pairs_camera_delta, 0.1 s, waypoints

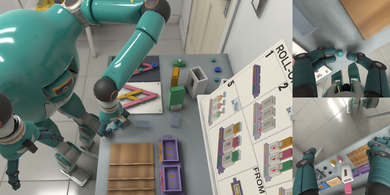R -280 158 642, 1 58 81, 49 -71 50, 126, tips 0 -75 146, 12 74 147, -12 74 147. L -118 113 922, 0 58 82, -66 61 -43, 23, tips 0 20 129, 12 -20 131, -12 -19 131. Base. Camera 823, -1 -58 -81

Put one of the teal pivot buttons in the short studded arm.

R: position x=+0 y=+0 z=+0 | L: position x=+0 y=+2 z=+4 rotation rx=-0.2 ry=-0.4 rz=-0.7 thumb thumb_x=+0 thumb_y=+0 thumb_z=+0 index index_x=+0 index_y=+0 index_z=+0 middle middle_x=+0 middle_y=+0 middle_z=+0 | base forward=+0 left=+0 turn_left=+0.0
